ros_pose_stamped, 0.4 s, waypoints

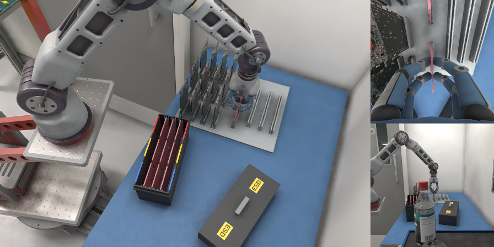R 862 161 104, 0 0 -100, 97 -23 0, 1, tips 18 -9 147, 18 8 147, -18 9 147, -18 -8 147. Base. Camera 763 -469 916, -8 54 -84, 99 14 0
pose: {position: {x: 0.8619, y: 0.1607, z: 0.1036}, orientation: {x: 0.786, y: 0.619, z: 0.000, w: 0.001}}
gripper: {position: 0.0010}
thumb: {thumb_x: 0.0185, thumb_y: -0.0087, thumb_z: 0.1470}
index: {index_x: 0.0184, index_y: 0.0083, index_z: 0.1472}
middle: {middle_x: -0.0184, middle_y: 0.0088, middle_z: 0.1467}
ring: {ring_x: -0.0184, ring_y: -0.0083, ring_z: 0.1470}
base: {forward: 0.0000, left: 0.0000, turn_left: 0.000}

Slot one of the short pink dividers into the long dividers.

pose: {position: {x: 0.8618, y: 0.1607, z: 0.1105}, orientation: {x: 0.786, y: 0.619, z: 0.000, w: 0.001}}
gripper: {position: 0.0006}
thumb: {thumb_x: 0.0185, thumb_y: 0.0055, thumb_z: 0.1398}
index: {index_x: 0.0184, index_y: -0.0129, index_z: 0.1357}
middle: {middle_x: -0.0184, middle_y: -0.0104, middle_z: 0.1364}
ring: {ring_x: -0.0184, ring_y: 0.0110, ring_z: 0.1368}
